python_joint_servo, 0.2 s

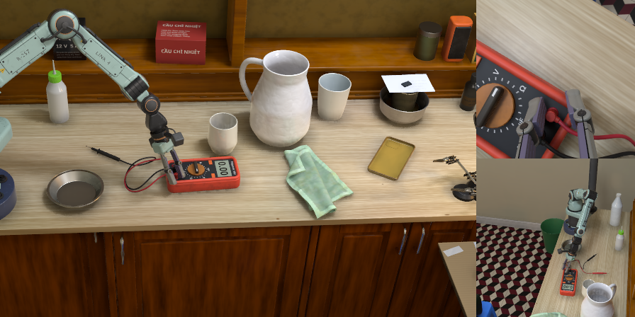R joints -52 57 -31 95 -5 19 -119, 440 185 52, 39 -15 -91, -36 -93 0, 21. Camera 893 -1232 1368, -16 75 -64, 97 25 5
arm.servo_j([-0.910, 0.995, -0.549, 1.650, -0.093, 0.325, -2.085])
arm.gripper.move(0.021)

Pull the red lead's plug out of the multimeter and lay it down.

arm.servo_j([-0.858, 0.984, -0.533, 1.608, -0.157, 0.402, -2.105])
